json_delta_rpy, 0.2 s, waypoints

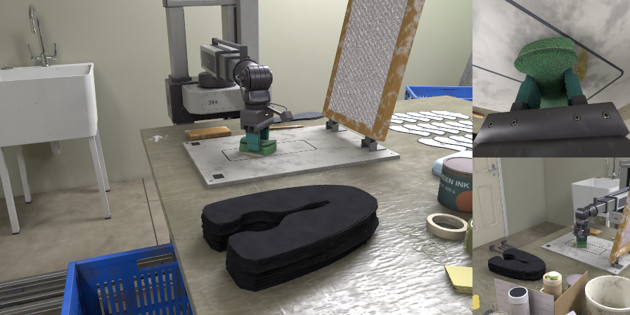R 612 -27 32, 1 -1 -100, 64 -76 1, 35. Base. Camera 1617 -385 387, -90 26 -35, 29 96 -3

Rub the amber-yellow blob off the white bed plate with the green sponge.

{"arm": {"position": {"x": -4.3, "y": 5.7, "z": -1.0}, "rotation": {"roll": 0.3, "pitch": 0.3, "yaw": 0.1}, "grip": 0.35}, "base": {"forward": 0.0, "left": -0.2, "turn_left": 0.0}}
